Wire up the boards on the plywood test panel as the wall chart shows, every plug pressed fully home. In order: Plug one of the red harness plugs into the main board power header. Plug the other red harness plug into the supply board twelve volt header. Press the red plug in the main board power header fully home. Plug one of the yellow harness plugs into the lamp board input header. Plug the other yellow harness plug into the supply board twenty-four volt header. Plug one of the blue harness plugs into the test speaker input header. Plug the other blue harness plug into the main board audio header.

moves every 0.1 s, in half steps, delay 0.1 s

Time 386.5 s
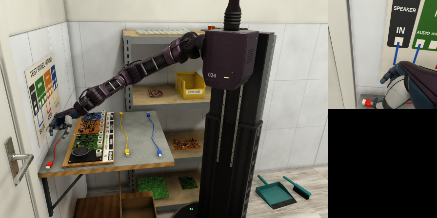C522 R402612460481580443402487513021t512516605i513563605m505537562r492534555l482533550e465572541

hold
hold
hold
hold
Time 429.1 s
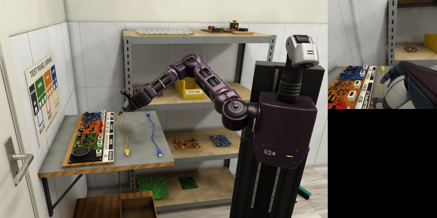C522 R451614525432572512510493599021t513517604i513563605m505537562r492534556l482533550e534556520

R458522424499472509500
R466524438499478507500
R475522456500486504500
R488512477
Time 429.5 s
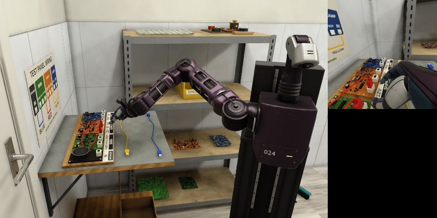C522 R443619510427569498492493599021t513517604i513563605m505537562r492534556l482533550e528561519

hold
hold
hold
hold
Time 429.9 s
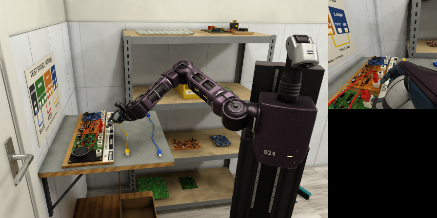C522 R441621508427568496489493599021t513517604i513563605m505537562r492534556l482533550e526562518

R494504496
R487508495
R482510494
R482510494
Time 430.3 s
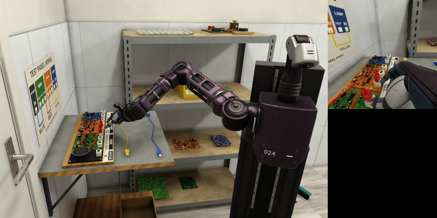C522 R439622507427568496489493599021t513517604i513563605m505537562r492534556l482533550e524563517

R483510496
R484510493
R482508494
R482510494
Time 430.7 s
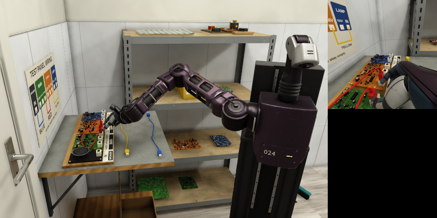C522 R436624507427568496489493599021t513517604i513563605m505537562r492534556l482533550e521565516

R483510496
R485508495498500501500e488520496
R491504495
hold
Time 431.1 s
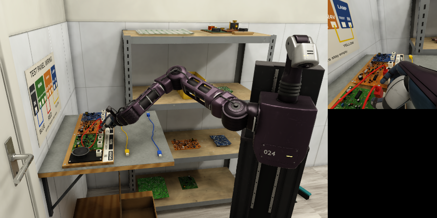C522 R432626506427568496489494599021t513517604i513563605m505537562r492534556l482533550e518568514

hold
Rt500505500i500496500
hold
Ri500496500
Rt500504500i500496500
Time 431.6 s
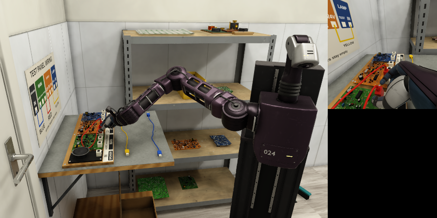C522 R432626506427568496489494599015t513520604i513559605m505537562r492534556l482533550e518569514

Rt500503500i500496500
Rt500503500i500496500
Rt500499500i500496500
Ri500496500
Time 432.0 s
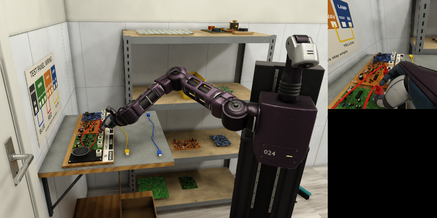C522 R432626506427568496489494599011t513523604i513555605m505537562r492534556l482533550e518569514

Ri500496500
Ri500496500
Ri500496500
Ri501495500
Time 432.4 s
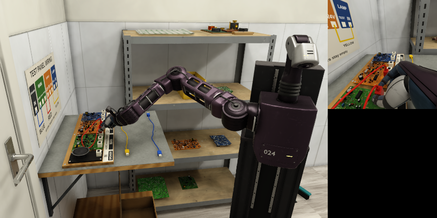C522 R432626506427568496489494599010t513521604i513551605m505537562r492534556l482533550e518569514

Rt500503500i500497499
Rt500508498i501494497m500500498r500500498l501500499
Ri501495498m500500497l501500498
Rt501508498i501493498r500500497
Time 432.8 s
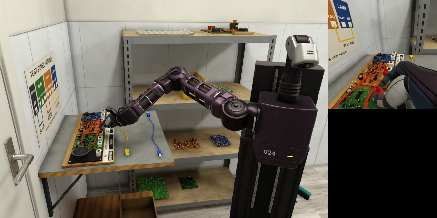C522 R432626506427568496489494599008t513523604i513549605m505537561r492534555l482533549e518569514

Rm500500497l500500498
Rt501506499m500500497r500500498l500500498
Rr500500498l500500498
Rm500500497r500500498l500500498
R501500497t500507498i501492497r500500498
R502500499496500500500t501508498m500500498r500500498l500501498e505508507
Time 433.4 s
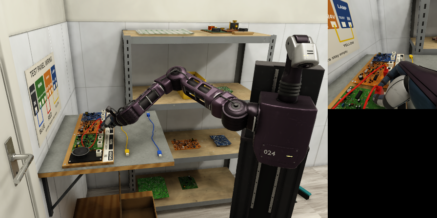C522 R432626506427568496489494599008t513523604i513549605m506537556r492534551l482533546e518569514

R501500502488500498500m500500498e514520518
R500500504481500497500r499501498e518528523
R500500504479498496500l500501499e518530523
R500502504477498496500t501509498m500501499
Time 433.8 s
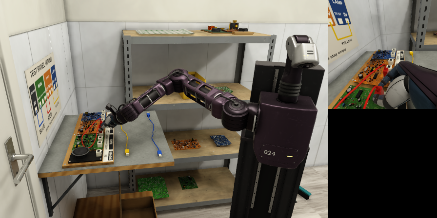C522 R432626507428568489489503599008t513523604i513549605m506537554r492534549l482534544e521572517

R500502504480500498500e515518515
R502502504484500498500r500501499l500500499
R500502500491500499500t500510497i501491497
Rt501512497i502490497
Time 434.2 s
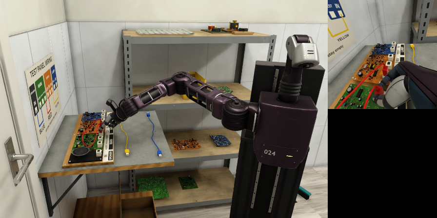C522 R432627508429567480488516598008t513523604i513549605m506538553r491535548l482535543e524576521

Rr500501499
Ri502489496
hold
Rt501516495i502485494
Rt503530487i505473485m500499501r500500501l500500501
Rt506543475i509462471
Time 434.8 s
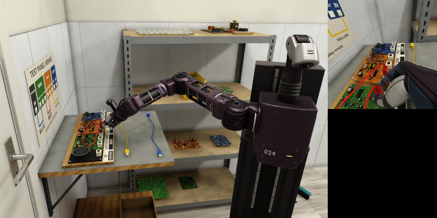C522 R431627508429567480488517598008t513523604i514548605m506538553r492536547l482535543e524576521

R500504496502500499500t506543473i509462469
R502506495t507543473i510461469m500500499
R502506495502500499500r500500499l501500499
Rt506540475i510459468
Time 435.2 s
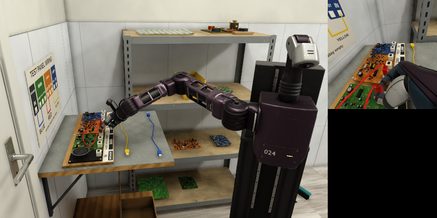C522 R432627507429567480488517598004t513527603i514549605m506537554r492536548l481535544e524576521

R499504498502500499500t505538476i510457466
Rt504535478i511455465
hold
hold
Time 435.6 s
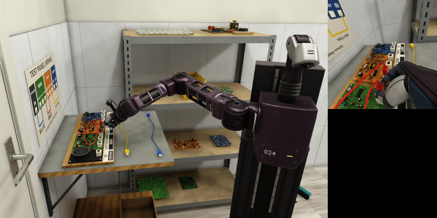C522 R432627508429567481488516598002t515530602i513553605m506537553r492536547l482535543e524576521

hold
R501502493500500500500
R502500488
R502504488502500499500
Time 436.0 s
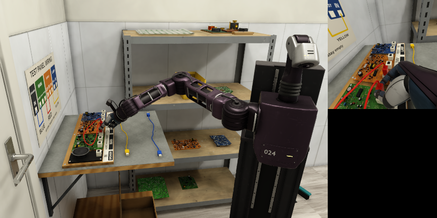C522 R432627507429567481489516598002t515531602i513553605m506537553r492536547l482535543e524576521

R502510488507498501500t503533480i512453464r500501500
R502514488509498501500
R499516487509500501500
R499518487508500499500
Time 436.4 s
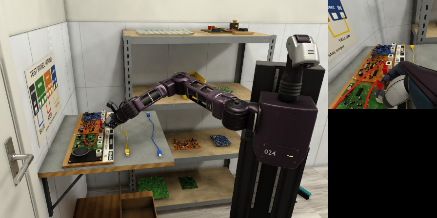C522 R432627507428567483488512599002t515532602i513554605m506537553r492536547l482535543e523576520

R499520487506500500500t501532480i511452463
Rt504535476i510454468
R499516492501498497500
R499516492
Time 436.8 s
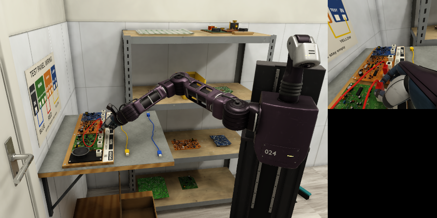C522 R432628506427567486488507599002t516532602i514555605m506537553r492536547l482535543e522576519

hold
hold
R499516492504500498500
R498514490506500500500
R498516490
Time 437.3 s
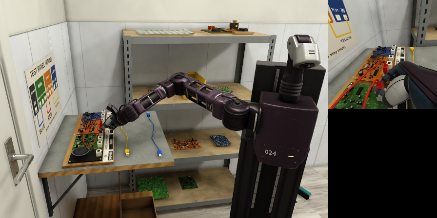C522 R432628506427567487488506599001t516533601i514556605m506537553r492536547l482535543e521576519

R499516492501500497500
hold
hold
R500510496499500498500
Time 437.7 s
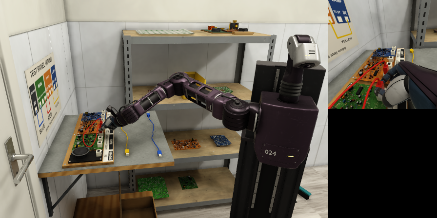C522 R432628505427567490489503599000t517534601i514557606m506537553r492536547l482535543e520576518

R501504497500500500500t501525486i506460479
R501502497t500509496i501485496
Rt500499500i500501500
Rt500498499i500504500
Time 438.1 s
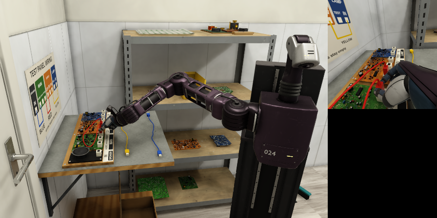C522 R432628506426567490489503599002t517532602i514556606m506537553r492536547l482535543e521576518

Rt500497500i500506500
R500500496t498488502i500506500m500499504r500498502l500500502
Rt497487503m500500505r500499502l500499503
Ri499499499m500501506r500498505l500498505
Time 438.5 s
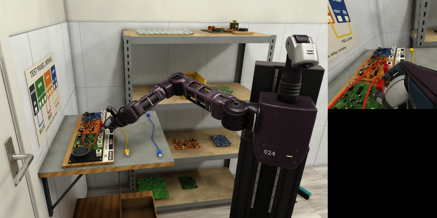C522 R432629505427567489489503599012t516526603i514563606m506537555r492535548l482535543e521576518

Rt497495501m500500505r500499503l500499503
Ri499497500m500500504
R509494501t499498500i500501500m499499503r500500502l500500501
R522488502i500501500l500500501
